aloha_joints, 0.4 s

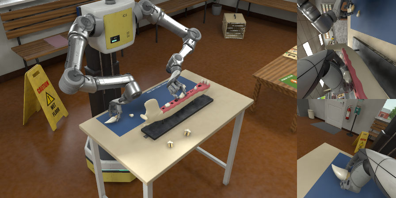R joints 52 53 -85 122 88 -96 -96, 372 -275 18, 7 -30 -95, -100 -7 -5, 18, tips 14 25 134, 16 72 135, 7 47 72, -11 44 63. L joints 40 48 -74 116 -8 -32 2, 602 43 136, 83 -8 -55, 7 100 -4, 25, tips 14 -20 134, 17 -74 135, 7 -49 68, -11 -46 60. Torso joints 806. Base. Camera 1480 -1031 1064, -60 56 -57, 69 72 -1
[0.700, 0.836, -1.292, 2.032, -0.142, -0.557, 0.029, 0.24, 0.014, -0.020, 0.134, 0.017, -0.074, 0.135, 0.007, -0.049, 0.068, -0.011, -0.046, 0.060, 0.915, 0.930, -1.477, 2.138, 1.537, -1.678, -1.678, 0.18, 0.014, 0.025, 0.134, 0.016, 0.072, 0.135, 0.007, 0.047, 0.072, -0.011, 0.044, 0.063, 0.806, 0.000, 0.000, 0.000]

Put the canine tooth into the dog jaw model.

[0.704, 0.836, -1.293, 2.030, -0.136, -0.556, 0.030, 0.25, 0.014, -0.019, 0.134, 0.016, -0.075, 0.135, 0.007, -0.049, 0.069, -0.011, -0.046, 0.060, 0.915, 0.930, -1.477, 2.138, 1.538, -1.678, -1.678, 0.03, 0.014, 0.036, 0.132, 0.017, 0.063, 0.132, 0.007, 0.048, 0.068, -0.011, 0.045, 0.060, 0.806, 0.000, 0.000, 0.000]
